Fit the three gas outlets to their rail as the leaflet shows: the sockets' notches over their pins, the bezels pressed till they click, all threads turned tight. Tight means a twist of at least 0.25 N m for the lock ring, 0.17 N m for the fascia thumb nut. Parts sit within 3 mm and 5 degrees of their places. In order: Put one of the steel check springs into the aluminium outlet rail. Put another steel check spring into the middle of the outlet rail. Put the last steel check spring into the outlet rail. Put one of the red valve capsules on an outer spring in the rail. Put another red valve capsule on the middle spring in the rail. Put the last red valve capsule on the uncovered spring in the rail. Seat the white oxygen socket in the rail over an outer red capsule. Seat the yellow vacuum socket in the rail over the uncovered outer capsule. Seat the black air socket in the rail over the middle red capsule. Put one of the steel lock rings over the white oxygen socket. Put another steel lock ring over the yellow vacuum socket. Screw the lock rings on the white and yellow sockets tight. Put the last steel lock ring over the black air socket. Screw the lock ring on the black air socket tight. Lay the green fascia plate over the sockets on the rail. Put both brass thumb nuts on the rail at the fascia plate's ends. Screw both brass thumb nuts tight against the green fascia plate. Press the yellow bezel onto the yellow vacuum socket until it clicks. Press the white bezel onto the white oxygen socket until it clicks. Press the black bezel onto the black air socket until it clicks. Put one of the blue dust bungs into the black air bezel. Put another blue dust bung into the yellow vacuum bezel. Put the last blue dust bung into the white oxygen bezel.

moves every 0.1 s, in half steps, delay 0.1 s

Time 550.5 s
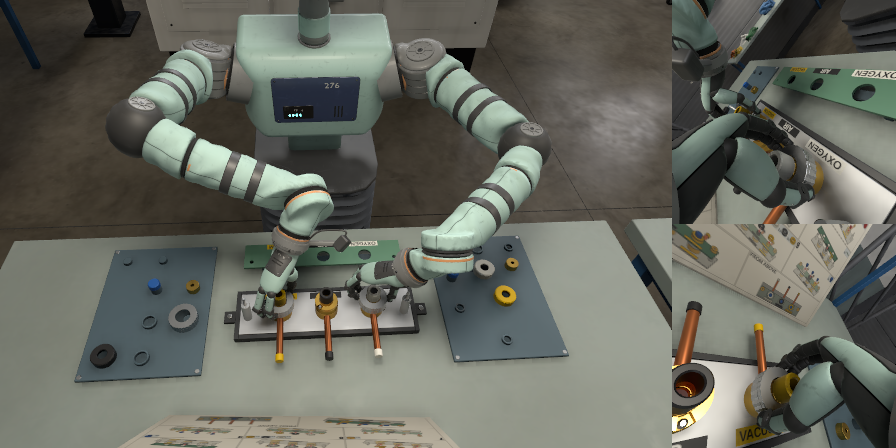C549 R479679360500600500440500420045t511510604i521566605m505568606e425612398 L522679364499600501599501484044t514490605i522435605m507432605e588632415

Rt499500500i500501500m500501500
Rt499499500
Rt500499500i500502500m500502500
R498498501t500498500i500502500m500502500
Rt500496500i500504500m500504500
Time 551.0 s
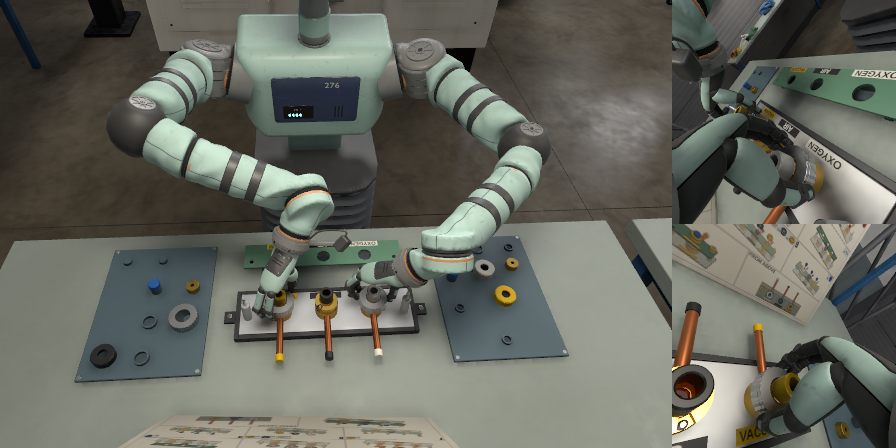C549 R480679360500600500439500421050t510507604i521569605m505570606e425612398 L522679364499600501599501484044t514490605i522435605m507432605e588632415

Rt501495500i499506500m500505500
Rt502497500m500503500 Li499507499
Rt502499500i499503500
Rt502501500 Lt494478496i499506500m500510498
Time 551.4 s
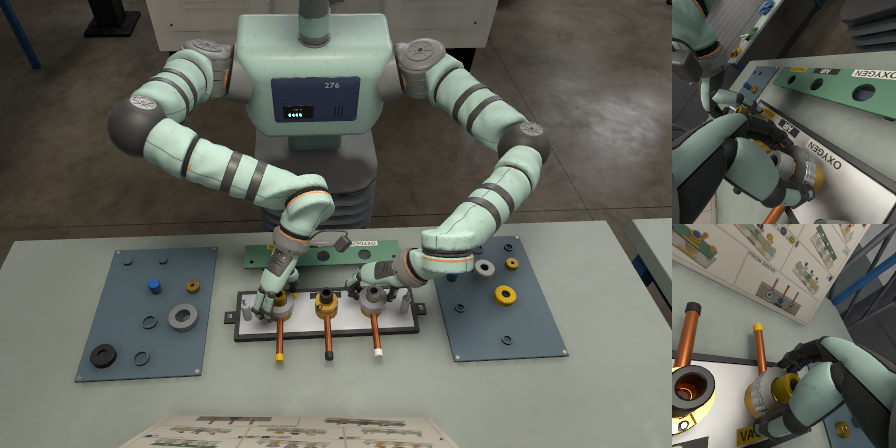C549 R480679360500600500439500421058t511503604i520574605m505574606e425612398 L522679364499600501599501484044t514490605i522435605m507432605e588632415

R497488502500498500500 Lt495490499i500503500m500505499
R497472502500492500500 Lt500501500i500500499m500499500
R497454502500484500500 L497488499499500498500i500499500
R494440501500474500500t500499500i500501500m500501499 L498474501499498498500t499501500i500498500m500498500
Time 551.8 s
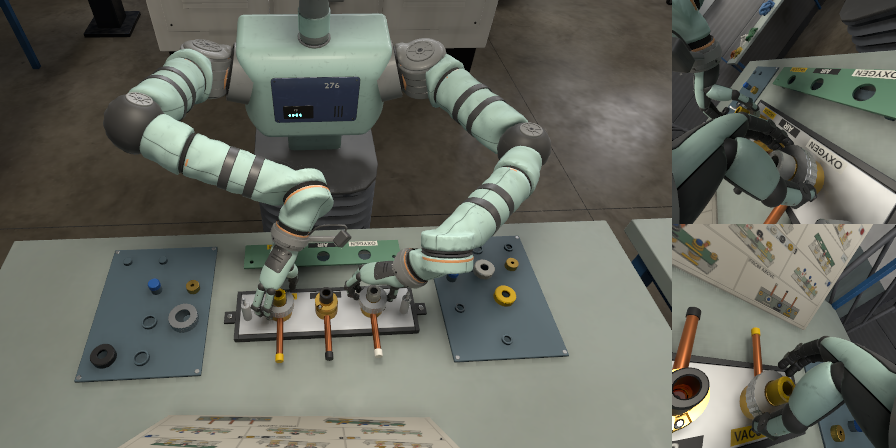C549 R479675360500600500442500418058t512504604i520574605m505574606e424610398 L521679364499600501599501483047t516492605i522434605m507432605e588632415

R478446502500468500500t500496500i500504500m500505499 L503452505499490498500t499501500i500498500m500498500
R458464500499466498500 L512432509500480500500t497498500i498501501m499501500
R445480498499464498500 L535440516500472500500t498495500i498503501m499505500
R442490497500462500500 L565466526500468500500
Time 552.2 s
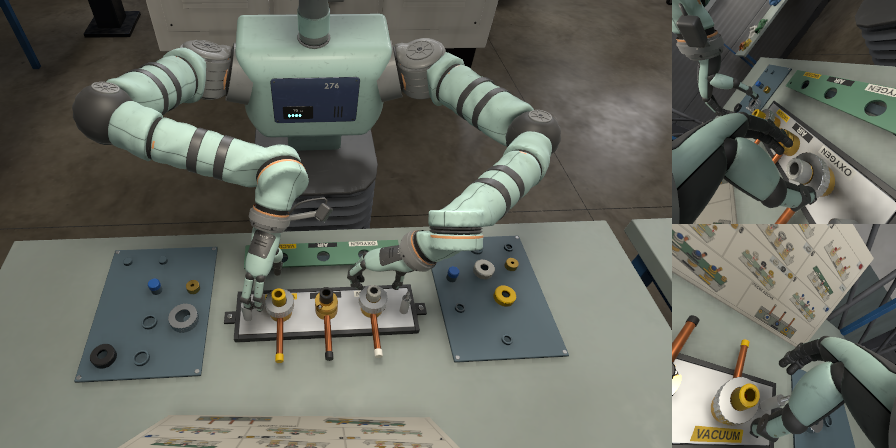C549 R472666359500600500467500406065t512501604i520578605m506579605e408609403 L525667365499600500600501497047t513492605i521433606m506432605e594624419

R445496498501462502500 L582484532500466500500t499495500i499502500e571478563
R445498498500464500500 L589494535502464499500t500498500i500502500
R445498498500464500500 L589498535503464501500t500494499i500503499m500503499
R442496497500464500500 L588498533503466501500t500498500i500500499m500501500
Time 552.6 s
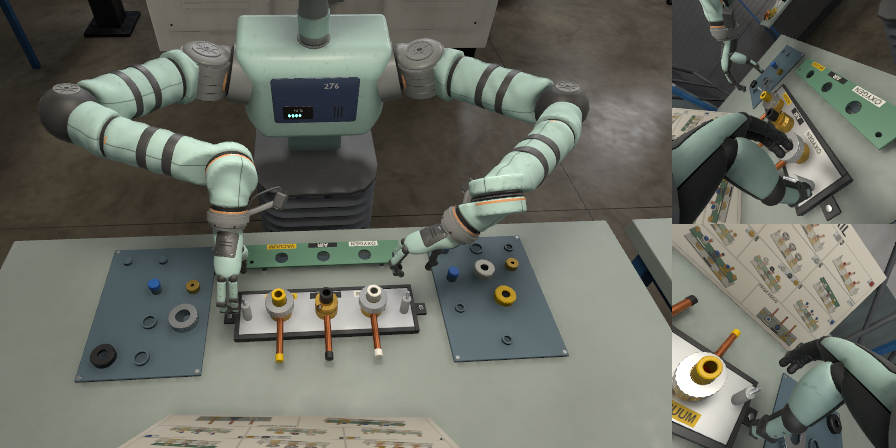C549 R460666358500600500495500400066t512500604i520578605m505579605e391614410 L544665372499600499597501524039t513487605i520437606m506436605e609620436

R440498497500464500500 L585498533502466499500t500499500i500499500m500499500
R440498497502464499500 L586498534500466500500m500499500
R440498497500464500500 L588498533500466500500
R441498498500462500500 L588498533502466499500
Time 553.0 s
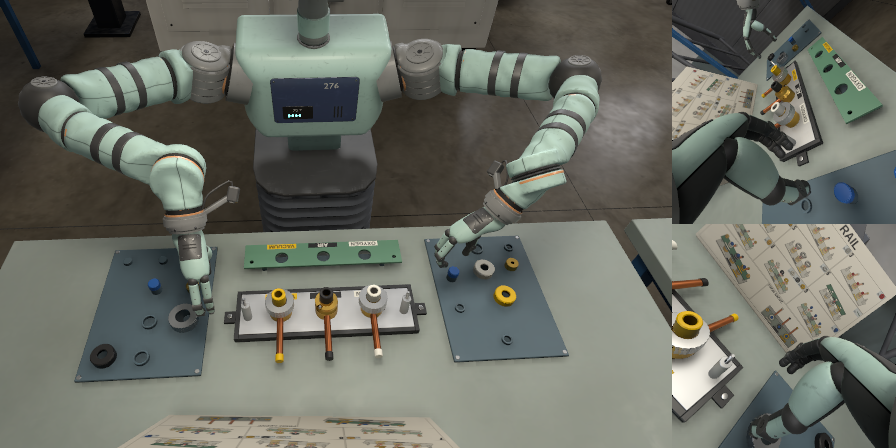C549 R446666357500600500523500403066t512500604i520578605m505579605e378617421 L563665379499600499587501549038t513486605i520435606m506436605e619617454

R443506499500462500500 L589496535502466499500
R447516497500464500500 L589496535502464499500
R461528498500464500500 L588500533502464499500
R478538499500466500500 L588504533500466500500
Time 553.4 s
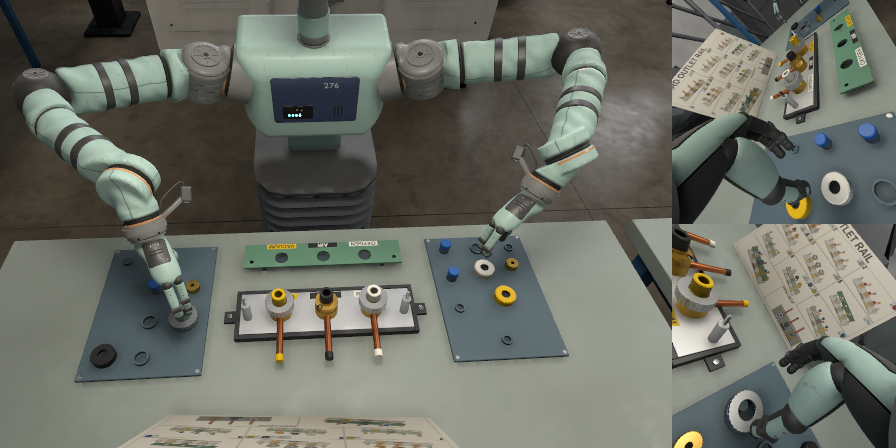C549 R436668356500600500546500411066t512500604i520578605m505579605e372619427 L581665386499600500573501568038t513486605i520435606m506436605e622613467

R491536501500474500500 L572520526500468500500
R498524501500482500500 L548542518502468499500
R498512501 L525546511501476497500
L508534505499484498500
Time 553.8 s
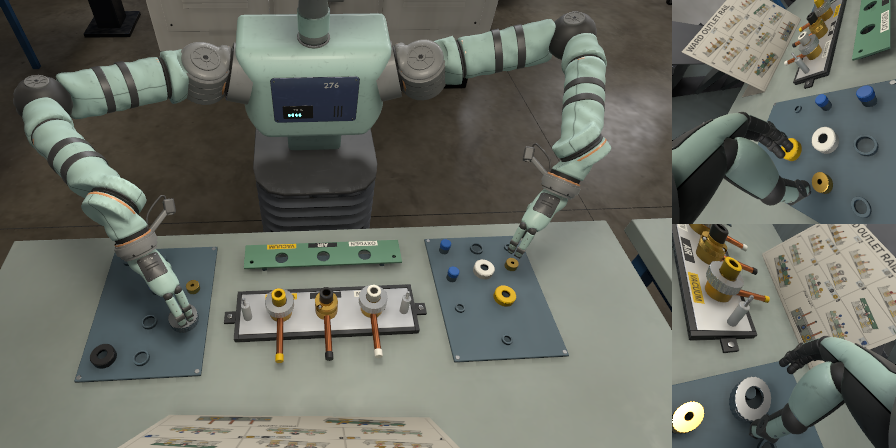C549 R435675356500600500561500421066t512500604i520578605m505579605e371623428 L594672391499600500555500584038t513486605i520435606m506436605e622610479

R499496503 L500516504
L498502504500498500500
hold
R499498503500498500500
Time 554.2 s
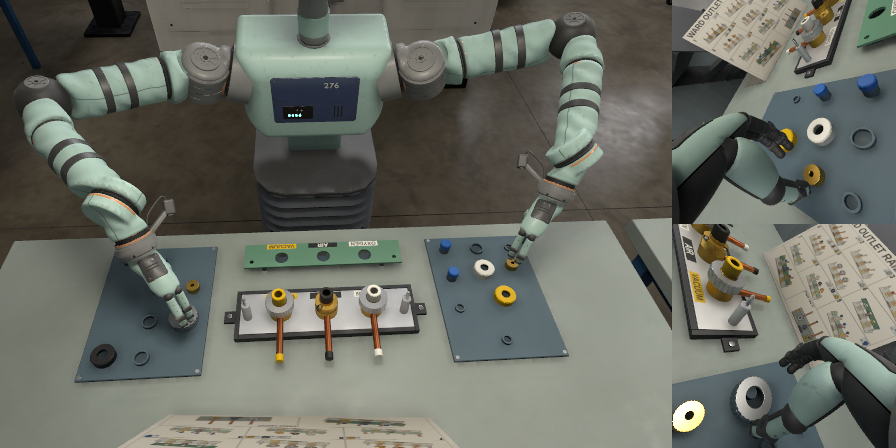C549 R435675356500600500561500421066t512500604i520578605m505579605e371623428 L595676391499600500550501586038t513486605i520435606m506436605e622611479

hold
hold
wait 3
L497498502
L496498500
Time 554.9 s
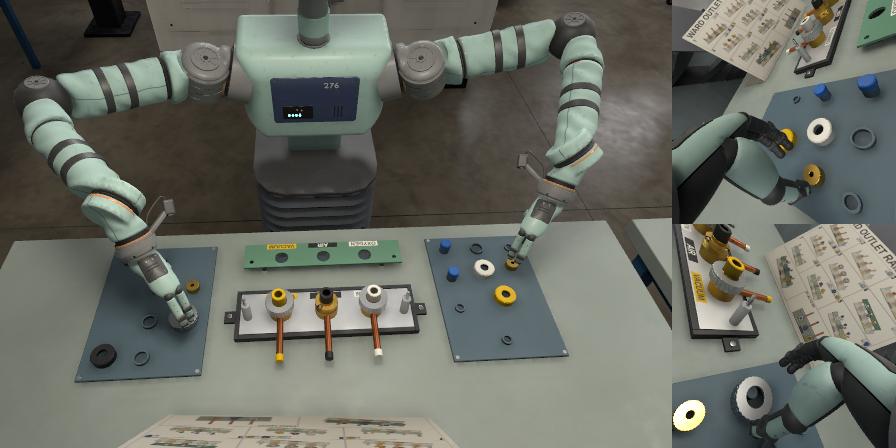C549 R435676356500600500561500421066t512500604i520578605m505579605e371623428 L595676391500600500550500586038t513486605i520435606m506436605e622611479

hold
hold
R499508503
R499522503
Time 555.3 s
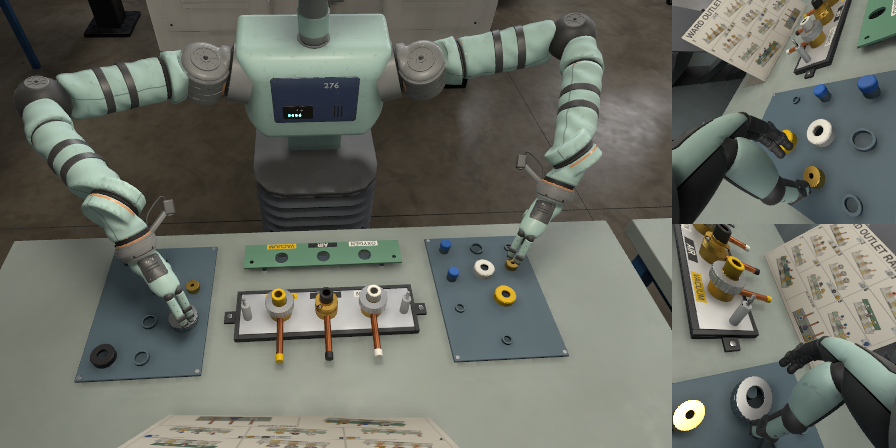C549 R435676356500600500561500421066t512500604i520578605m505579605e371623428 L594676391500600500550500586038t513486605i520435606m506436605e622611479

R502536503500498500500
R501544502
R501536502
R501522502
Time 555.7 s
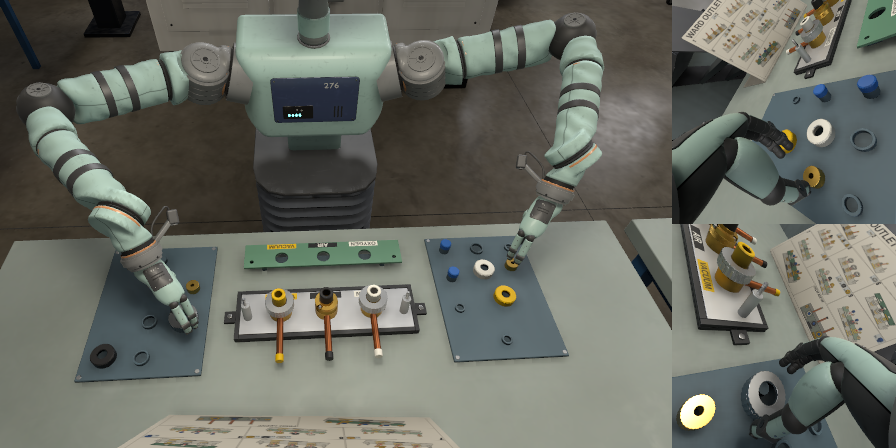C549 R435683356500600501562500422066t512500604i520578605m505579605e371626427 L594676391500600500550500586038t513486605i520435606m506436605e622611479

R499510503
hold
hold
Rt501504500i500497500m500497500
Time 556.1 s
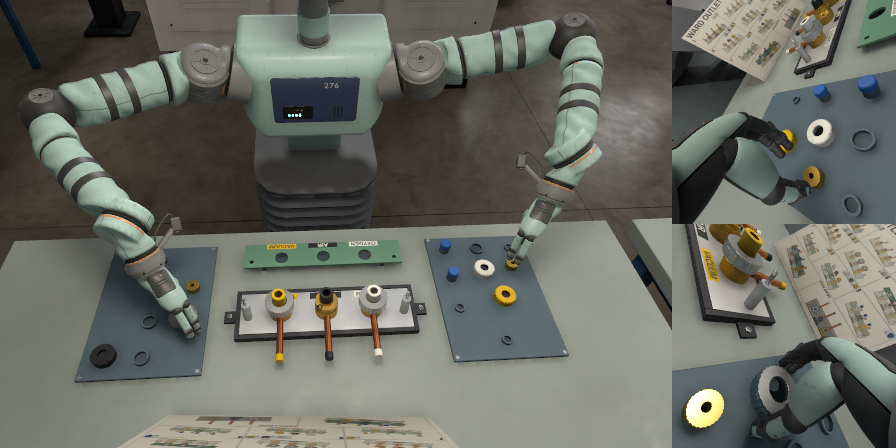C549 R435687356500600500562500422065t512501604i520578605m505579605e371628427 L594676391500600500550500586038t513486605i520435606m506436605e622611479

Rt501506500i500495500m500494500
hold
Rt500506500i500495500m500495500
Rt500505500i500495500m500495500
Rt500505500i500495500m500495500
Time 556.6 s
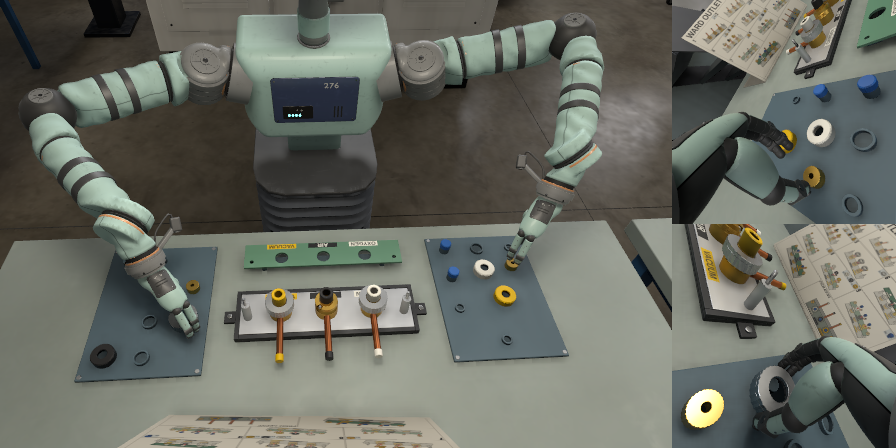C549 R435687356500600500562500422052t513507604i520572605m505572605e371628427 L594676391500600500550500586038t513486605i520435606m506436605e622611479

Rt499500500i500495500m500495500
Rt500499500i500499500m500499500
Rt500506500i500498500m500498500
Rt501515499i500496500m500496500
Rt501520498i499493499m500494499
Rt501517498m500493499
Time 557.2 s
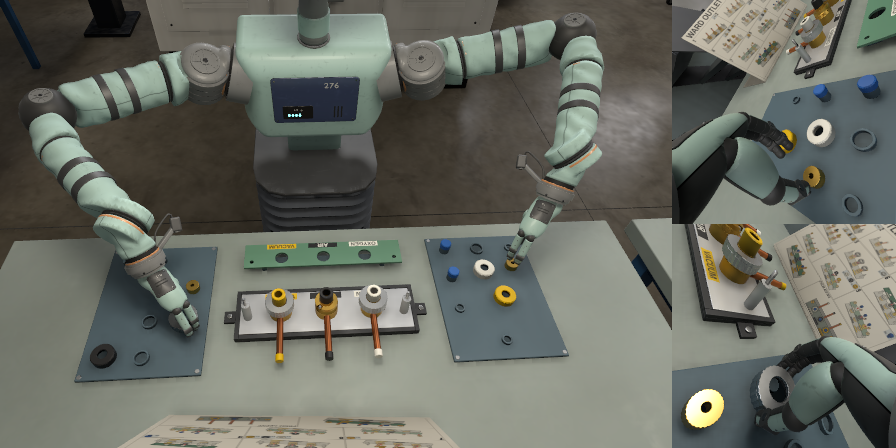C549 R435687356500600500562500422047t513510604i520569605m505570605e371628427 L594676391500600500550500586038t513486605i520435606m506436605e622611479

Rt501517497i499490499m500491498
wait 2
R499486503498496501500t501517498
R499472503498488501500
R499452503500480500500
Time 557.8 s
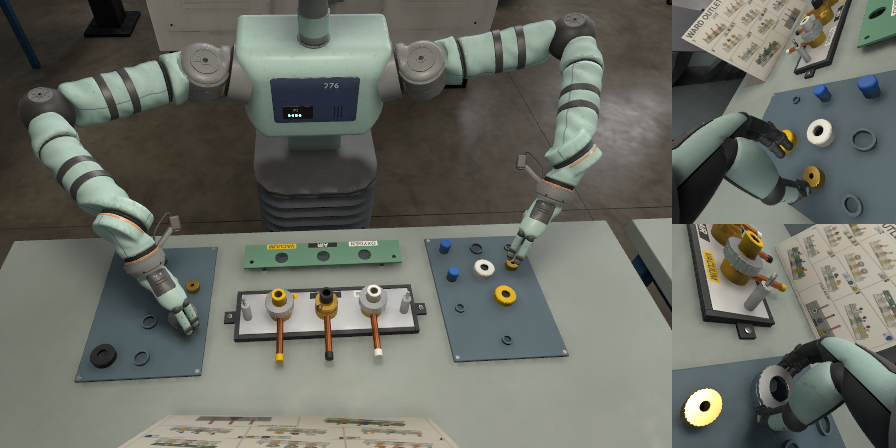C549 R435684356500600500565500424046t513510604i520569605m505569605e371627427 L594676391500600500550500586038t513486605i520435606m506436605e622611479

R501434502500472500500
R511426503500466500500
R521426504502464499500
R540444504502464499500
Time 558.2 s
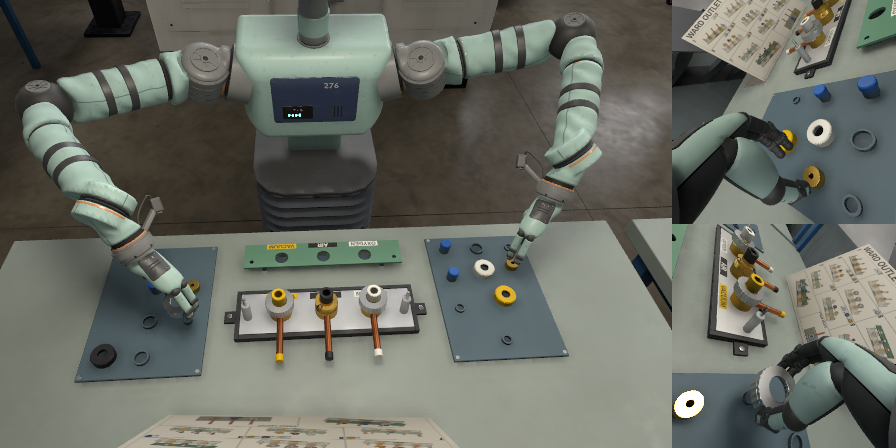C549 R437672357500600500579500439046t513510605i520568605m505569605e371624427 L594676391500600500550500586038t513486605i520435606m506436605e622611479

R557464505500462500500
R567480506500462500500e539502456
R568490508500464500500e540506457
R569496510500464500500
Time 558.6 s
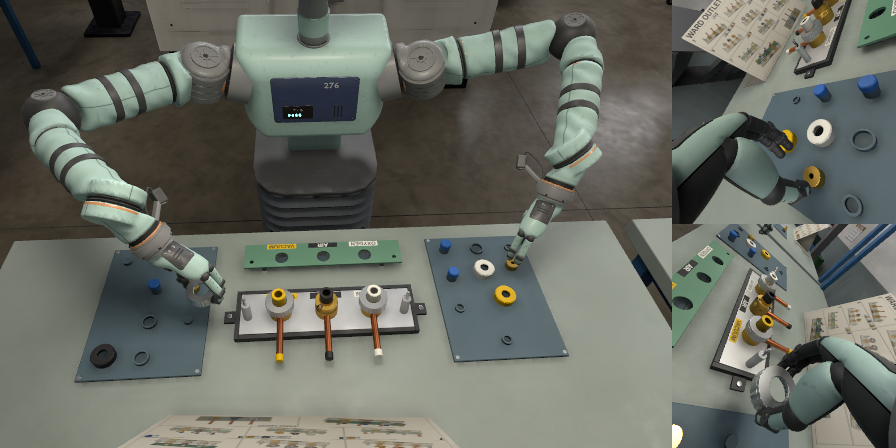C549 R449665357500600500593500464046t513510605i520568605m505569605e378624420 L594676391500600500550500586038t513486605i520435606m506436605e622611479

R569498510500464500500
R570496507499464498500
R570496507499464498500
R569498510500464500500
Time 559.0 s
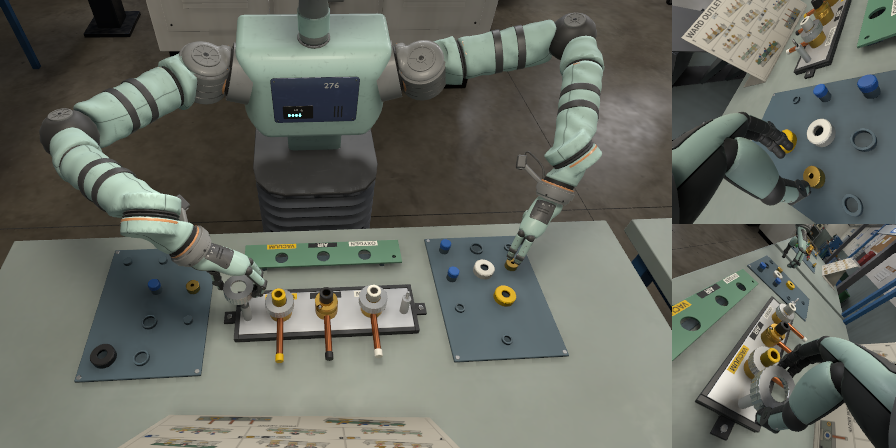C549 R467665359500600500600500495046t513510605i520568605m505569605e391628408 L594676391500600500550500586038t513486605i520435606m506436605e622611479

R569496510500464500500
R568496508499464498500 L499496503
R568496508497464499500
R568496508497466499500
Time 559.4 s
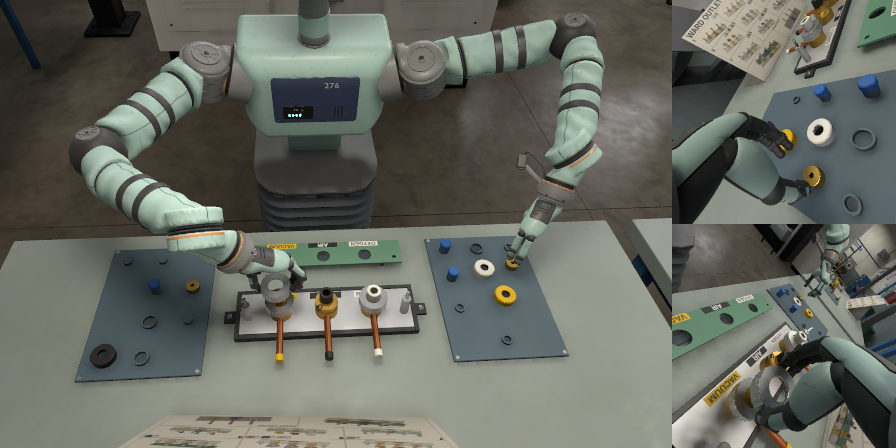C549 R480665360500600500598500519046t513510605i520568605m505569605e402630402 L594676391500600500550500586038t513486605i520435606m506436605e622611479

R568496508500466500500
R566498509500466500500t502517497i499491499
R561502508499468498500
R541506506497476499500
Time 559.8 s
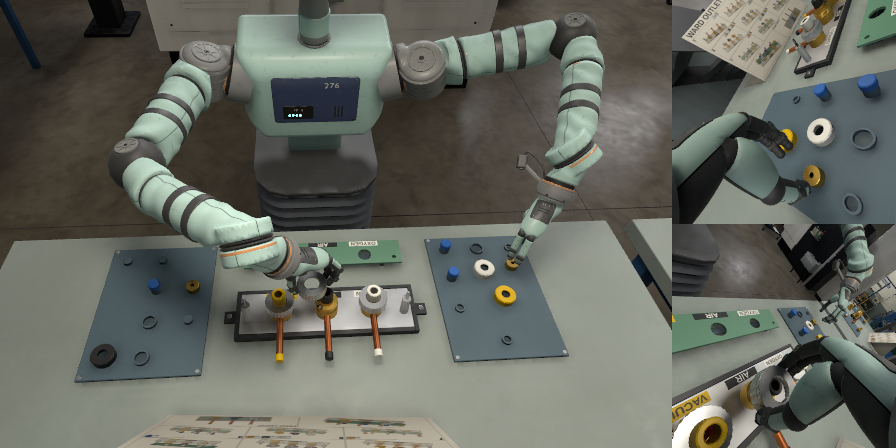C549 R497666362500600500588500547046t513510604i520569605m505569605e424631396 L594676391500600500550500586038t513486605i520435606m506436605e622611479

R522510505498486501500
R508506505500494500500
hold
hold
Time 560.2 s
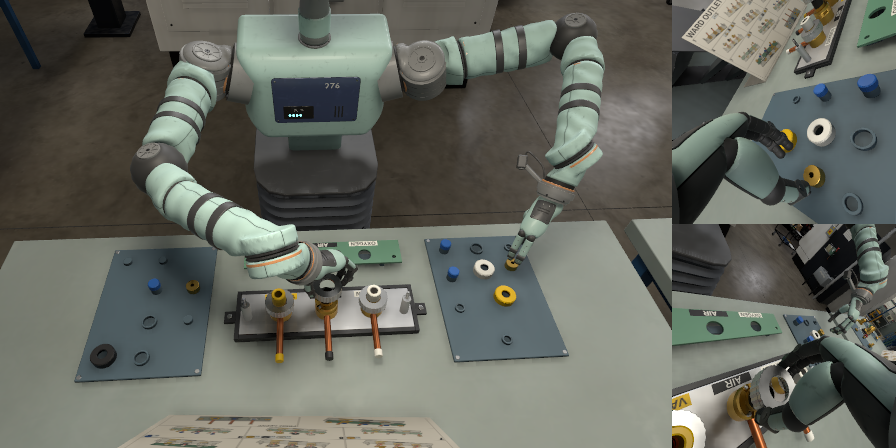C549 R501668362500600500585500553046t513510604i520569605m505569605e429632395 L594676391500600500550500586038t513486605i520435606m506436605e622611479

hold
R498506501e504498500
R498516501
R497520502
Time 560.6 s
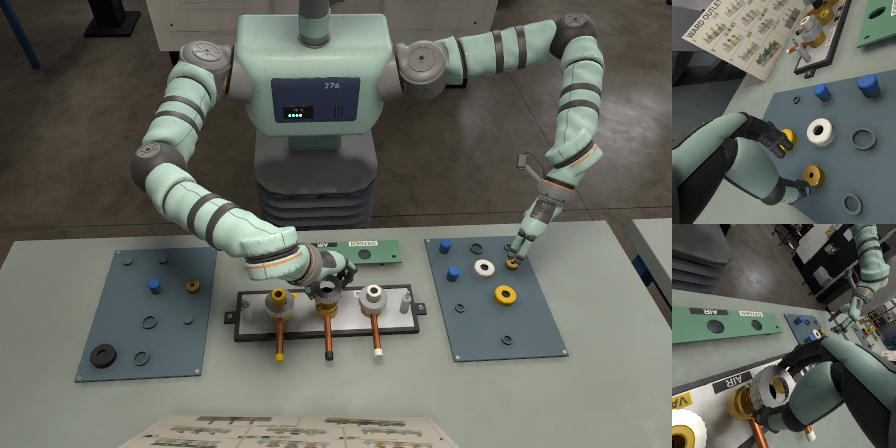C549 R501669362500600500585500553046t513510604i520569605m505569605e429632395 L594676391499600500550501586038t513486605i520435606m506436605e622611479

R498524504
R498524504
R497522502
R498518501
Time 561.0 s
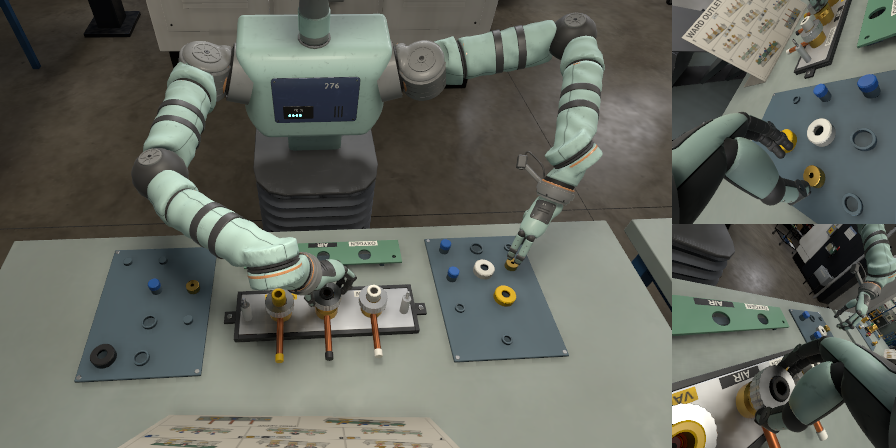C549 R500676362500600500585500553046t513510604i520568605m505569605e428636396 L594676391499600500550500586038t513486605i520435606m506436605e622611479

R499514503
hold
hold
hold
R497498502500520500500
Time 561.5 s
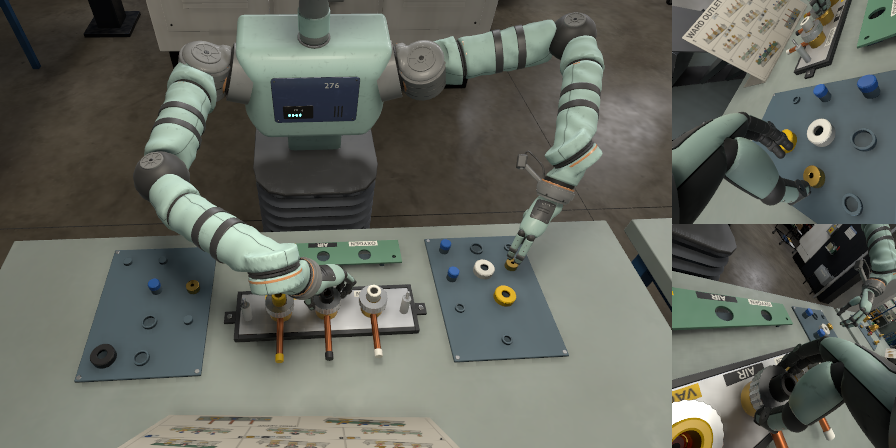C549 R501678362500600500585500553046t514510604i520568605m505568605e428637396 L594676391500600500550501586038t513486605i520435606m506436605e622611479

R497498502500546500500
R497500502499572498500
R497500502499592498500
R497498502500600500500e446454512
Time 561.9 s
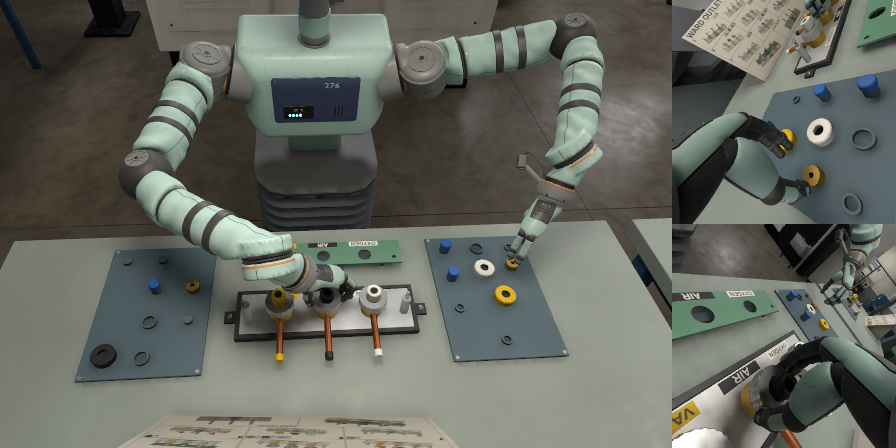C549 R500678362500600500599500514046t513510604i521568605m505568604e416635397 L594676391499600500550501586038t513486605i520435606m506436605e622611479

R498498501500602500500
R499500503499602498500
R498500504499602498500
R499498503500602500500
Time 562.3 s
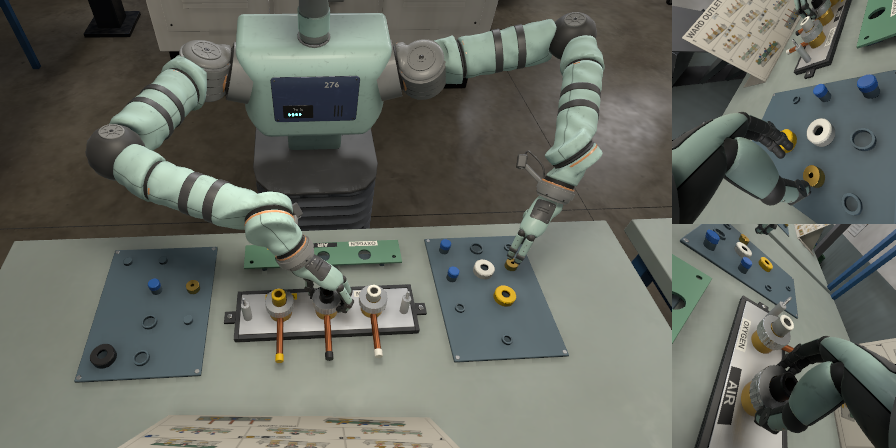C549 R500678362499600500581500441046t512510604i520568605m505568604e413621399 L594676391499600500550501586038t513486605i520435606m506436605e622611479

R498498501500602500500
R498498501498602501500
R498500501498604501500
R498498501498604501500
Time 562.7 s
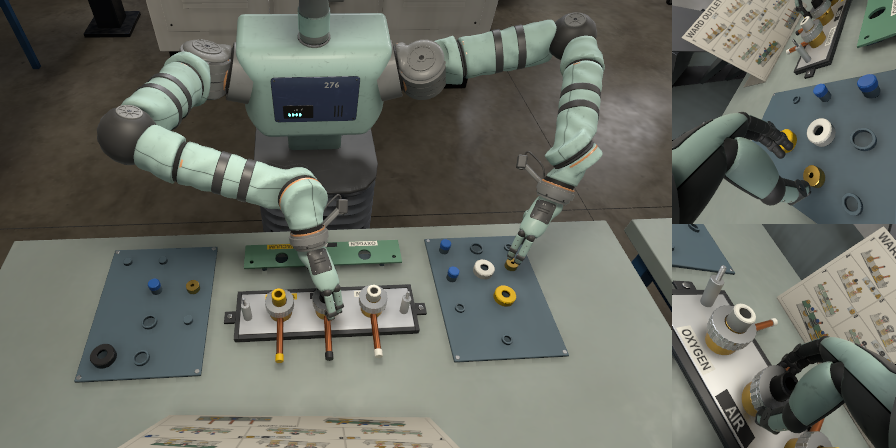C549 R500678362501600501517501401046t512510604i520568605m505568604e427613398 L594676391500600500550500586038t513486605i520435606m506436605e622611479

R498498501499602503500
R497498502499602503500
R497498502499600503500
R498498501501580502500
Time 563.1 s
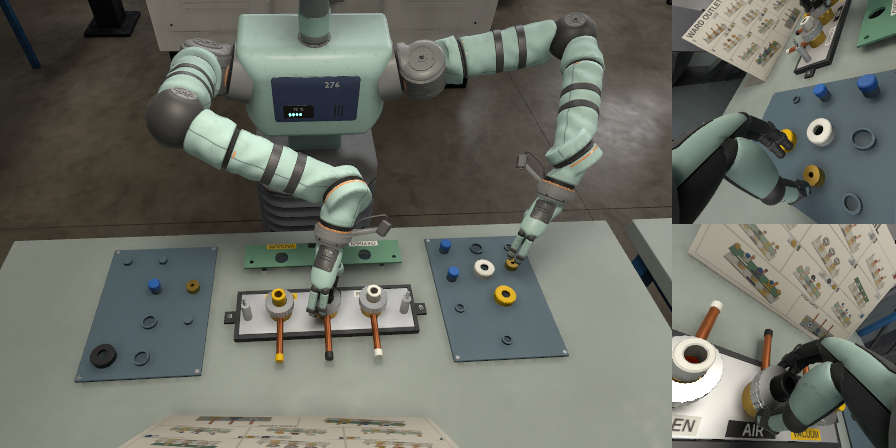C549 R500678362501600500451500413046t513510604i520568605m505568604e443608399 L594676391500600500550500586038t513486605i520435606m506436605e622611479

R498498501501558502500t502514499i499494500m500495500
R497498502501530502500t501505500i500498500m500498500
R497498502501504502500t501500500i500501500m500501500
R497498502501478502500t501499500i500501500m500501500
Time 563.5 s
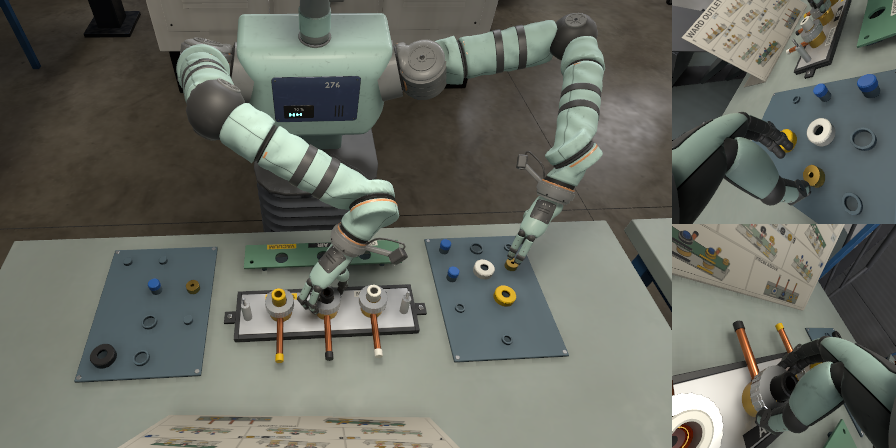C549 R500678362500600500418500443047t512509604i521568605m505569605e455606403 L594676391499600500550501586038t513486605i520435606m506436605e622611479

R498498501500454500500t501499500i500502500m500502500
R498498501500428500500t500498500i500503500m500502500
R497498502500406500500m500502500
R497496502500398500500t499498500
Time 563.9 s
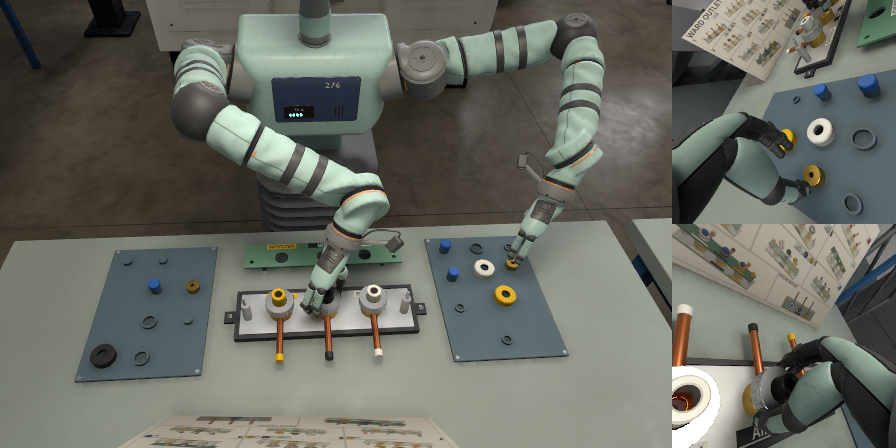C549 R501678362499600500449500414052t513507604i521571605m505571605e442608399 L595676391499600500550501586038t513486605i520435606m506436605e622611479

R498496504502398499500t499499500
R499496503501396497500
R498496501499396498500
R498498501500396500500t500501500
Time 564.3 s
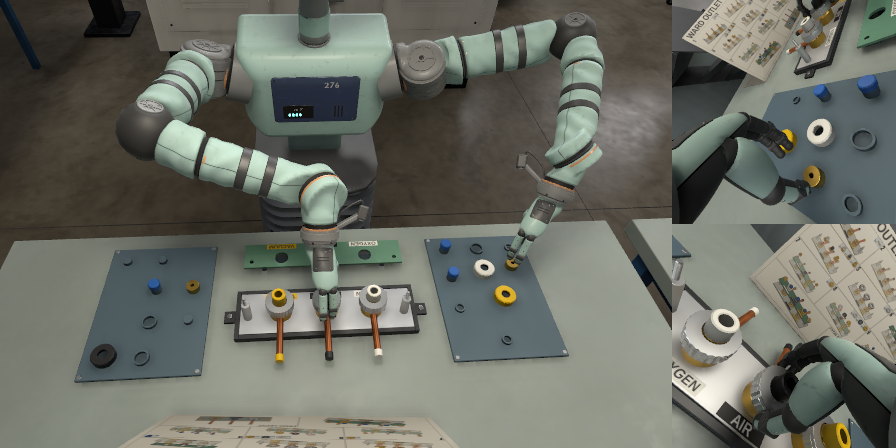C549 R501678362499600500524500403054t512505604i521572605m505571605e421617397 L594676391499600500550501586038t513486605i520435606m506436605e622611479

R498498501502396499500
R498496501501396497500
R498496501501396497500
R497496499501398497500
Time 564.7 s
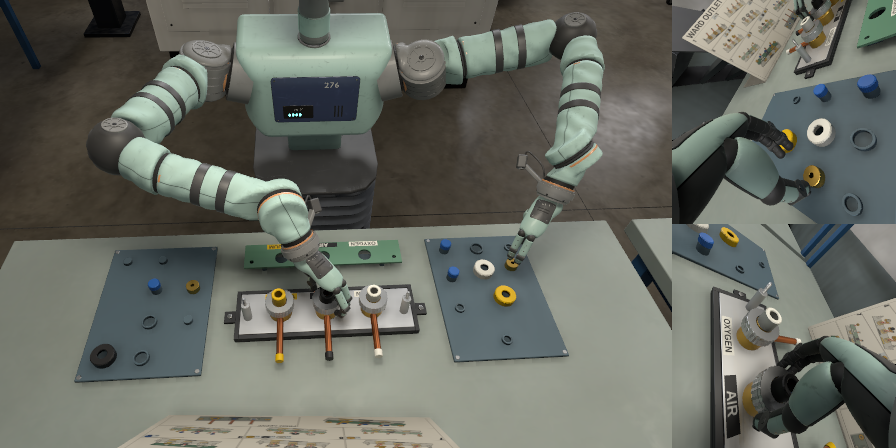C549 R501678362498600500580501440053t512506604i521572605m505571605e413623398 L594676391499600500550501586038t513486605i520435606m506436605e622611479

R498496501501396497500
R499498503501396497500
R500498504502396499500
R500496504502396499500
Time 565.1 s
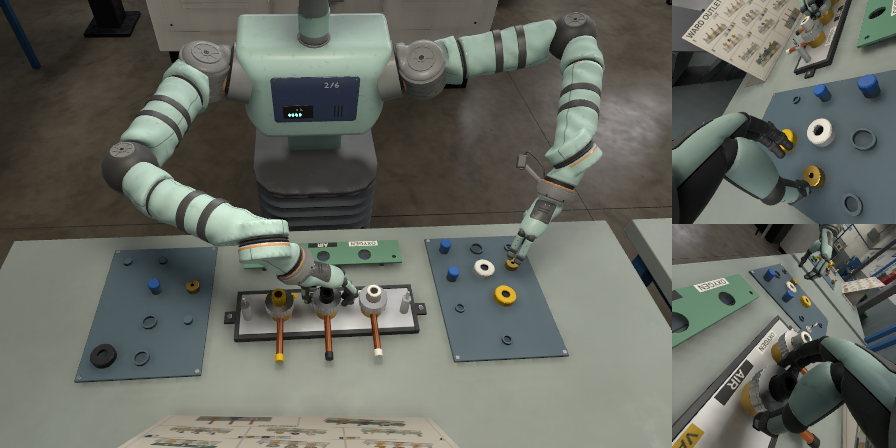C549 R501678362499600499599501514053t513506604i521572605m505572605e418635397 L594676391500600500550500586038t513486605i520435606m506436605e622611479

R500494504502400499500t500504500i499497500m500497500e616516495
R499496505500418500500t500506500i499495500m500495500e609516502
R499498505501440502500i500495500
R499498505501468502500t500500501i500495500m500495500e556500508
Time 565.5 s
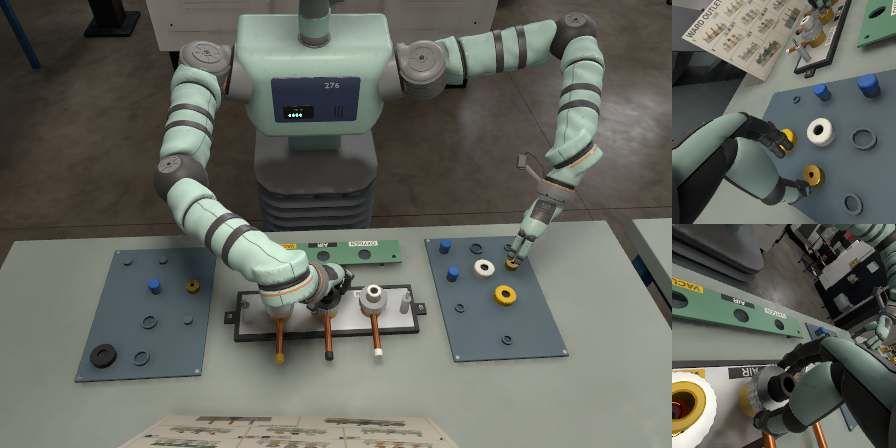C549 R501678362501600500562499578048t513508604i520569605m505569605e442638396 L595676391500600500550500586038t513486605i520435606m506436605e622611479

R499498505498496501500t500506500i500498500m500499500
R498498504498522501500t500514499i499496500m500496500
R497498502501546502500t501521497i499494499m500495499
R497498502500572500500e426532501
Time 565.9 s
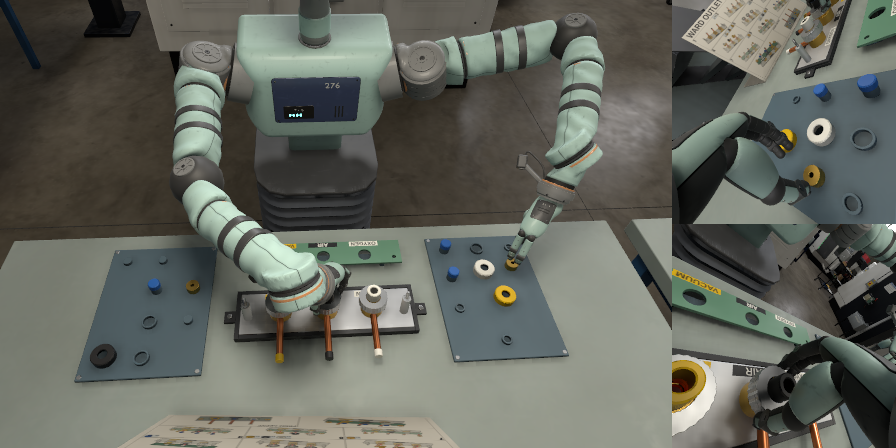C549 R501678362500600500565500576047t512508605i520568605m505568605e438641396 L594676391499600500550501586038t513486605i520435606m506436605e622611479

R498498504500592500500i499492499m500492498
R499496503499602498500
R499496503499602498500
R499498503501602497500
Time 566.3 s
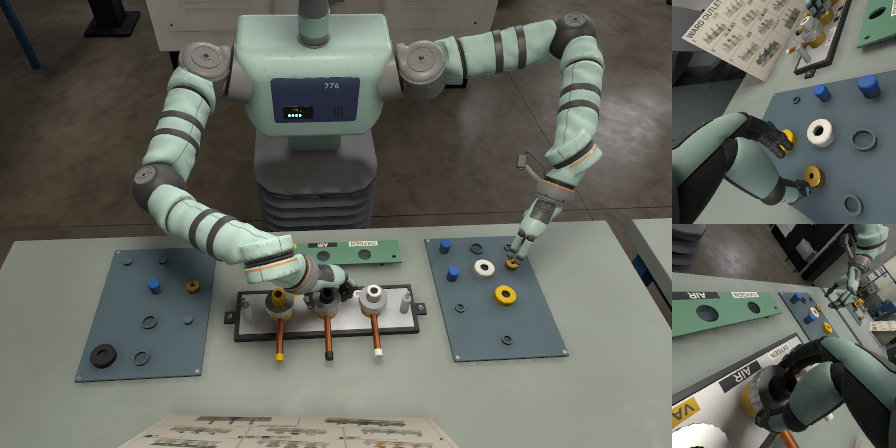C549 R501678362499600499599501517046t512509604i520568605m505567605e418645398 L594676391499600500550501586038t513486605i520435606m506436605e622611479

R499498503501602497500
R499496503499604498500e476476503
R498496501500604500500
R498496501500602500500
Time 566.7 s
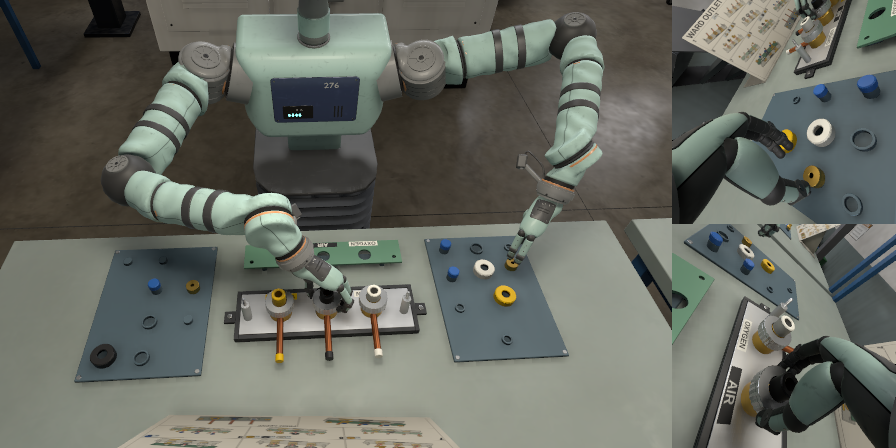C549 R501678362499600500582501442045t511509604i520568605m505567605e412640399 L594676391499600500550501586038t513486605i520435606m506436605e622611479

R498496501500604500500t504518498
R498498501500604500500
R498496501498604501500
R498496501498604501500
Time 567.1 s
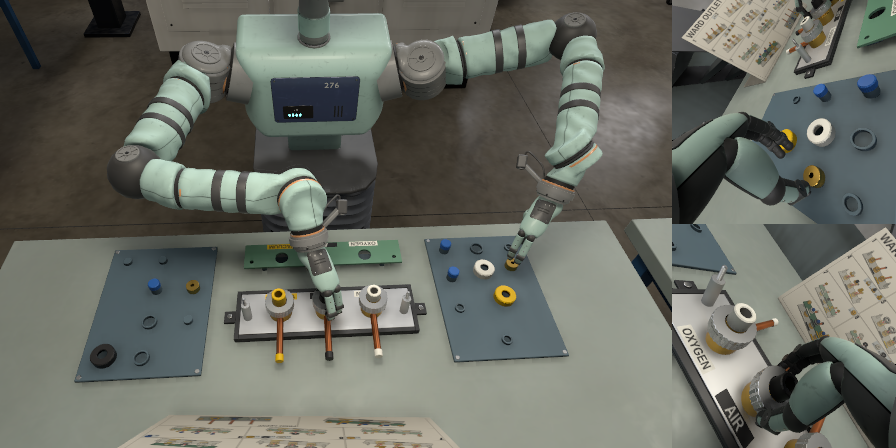C549 R500678362501600501518501402046t512509604i520568605m505567605e424631396 L594676391500600500550500586038t513486605i520435606m506436605e622611479

R498496501499604503500e597438498
R498496501499604503500
R498496501499600503500
R499498503500582504500e598432527
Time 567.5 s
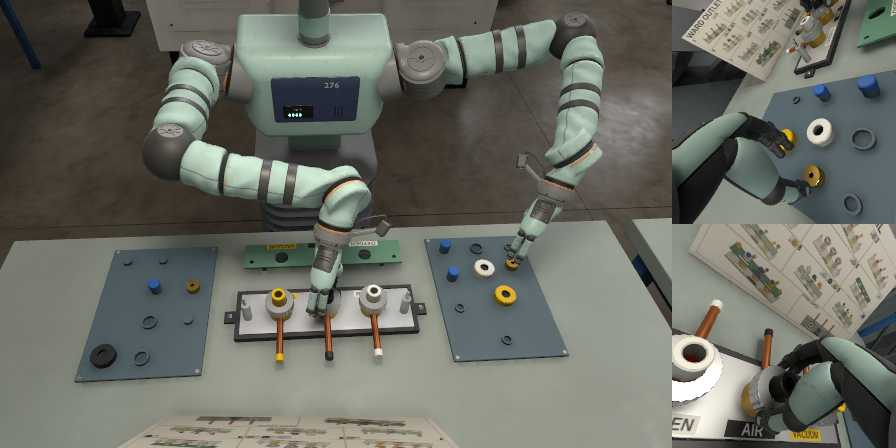C549 R500678362501600501451501413046t512509604i520568605m505567605e438622396 L594676391500600500550500586038t513486605i520435606m506436605e622611479

R498496501499560503500e589424535
R497494499498532501500e556452527
hold
R497496499500502500500t505518498
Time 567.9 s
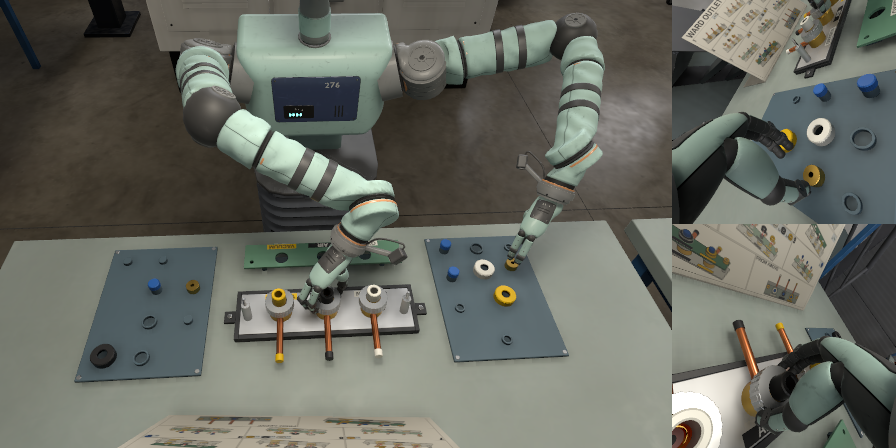C549 R500678362500600500418500443045t512510604i520568605m505568605e454608402 L595676391499600500550501586038t513486605i520435606m506436605e622611479

hold
Rt503514498i499494499m500494499
Rt501505500i500498500m500498500
R497496499498494501500t499500500i500501500m500501500e504494502
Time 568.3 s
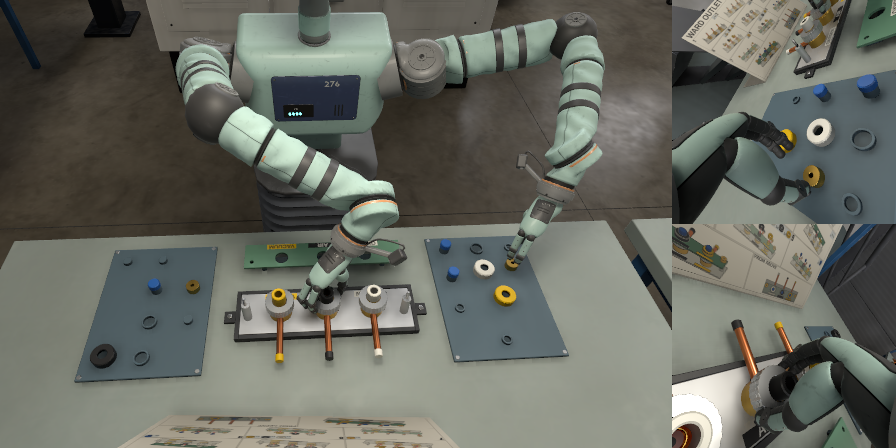C549 R500678362500600500417500443046t513509605i520568605m505567605e455608402 L594676391500600500550501586038t513486605i520435606m506436605e622610479

R498496501498476501500t499499500i500501500m500502500e495484503
R498496501500454500500t500499500i500502500m500502500
R497494499500428500500t500498500i500503500m500502500
R497496502500408500500m500502500
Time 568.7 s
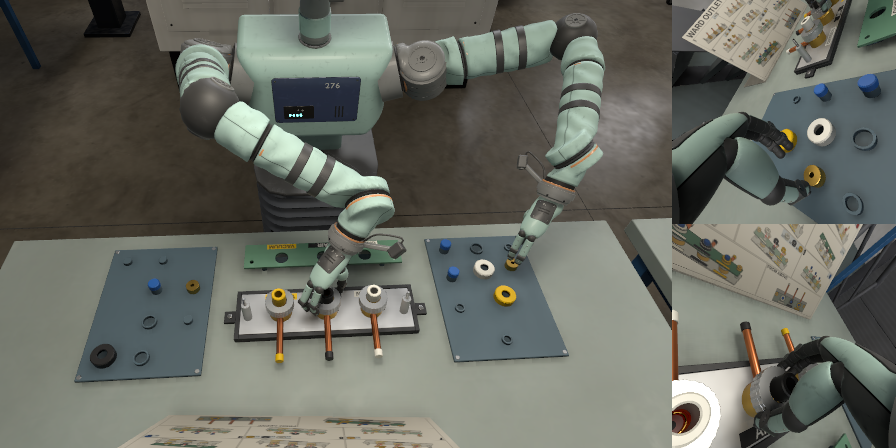C549 R500678362500600500429500429050t512507605i520570605m505570605e452605402 L595676391499600500550501586038t513486605i520435606m506436605e622611479

R497498502500400500500t499498500e398540478
R498498501500398500500t500499500
R498496501500396500500t500500499
R499496503502396499500t501501500
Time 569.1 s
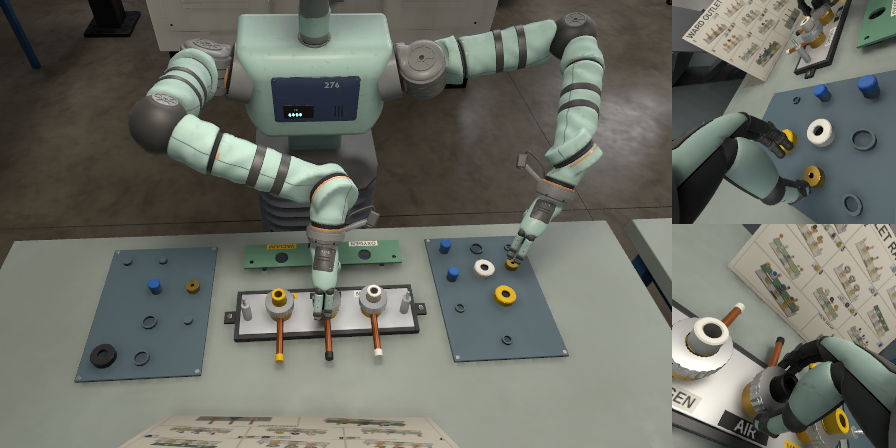C549 R501678362499600500495500400054t512505605i520572605m505571605e431612398 L594676391499600500550501586038t513486605i520435606m506436605e622611479

R498498501501396497500
R498498501501398497500
R497498499501398497500
R498498501501398497500
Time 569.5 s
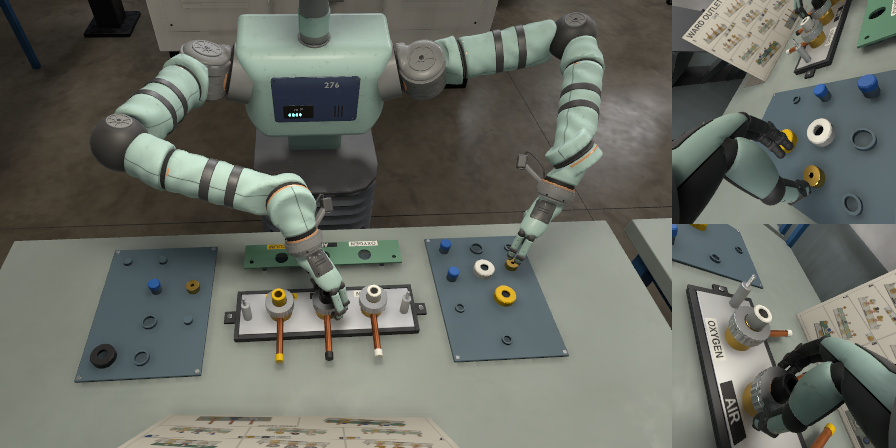C549 R501678362499600500567501426053t513506604i520572605m505571605e414621398 L594676391499600500550501586038t513486605i520435606m506436605e622611479

R498496501501396497500
R498496501502396499500
R499498503502396499500
R500498504502396499500
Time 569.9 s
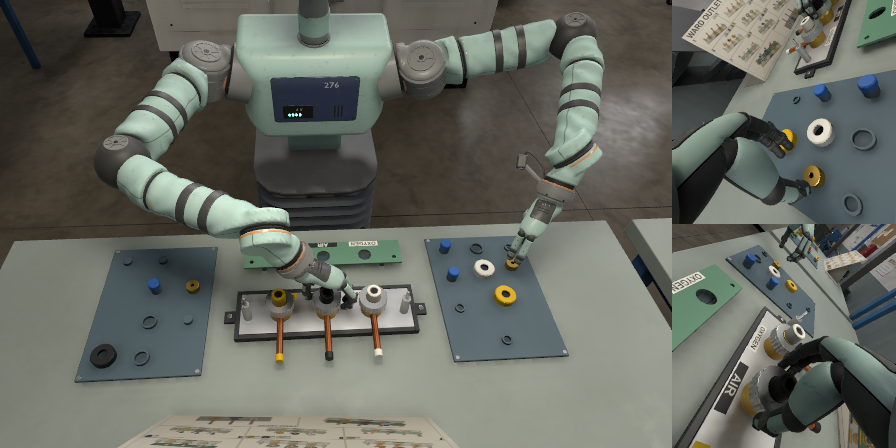C549 R501678362499600499600501504053t513506605i520572605m505571605e418634397 L594676391500600500550500586038t513486605i520435606m506436605e622611479

R499496505502396499500
R499496505502400499500t500503500i500497500m500497500e615520496
R499496505502418499500t500505500i500495500m500495500e610518504
R499498505500440500500i500495500
